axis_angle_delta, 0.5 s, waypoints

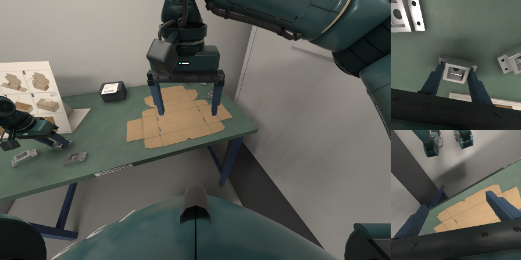R 352 18 266, 0 0 -100, 0 100 0, 110. L 444 565 27, 18 1 -98, -6 100 -1, 47. Base. Head 0 46. Camera 110 0 445, 70 0 -72, 0 -100 0

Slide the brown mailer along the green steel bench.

right position: 0.0 0.0 0.0
left position: -0.2 -0.3 2.4; rotation: 0.01 0.90 0.44 1.1; gripper: 5.4
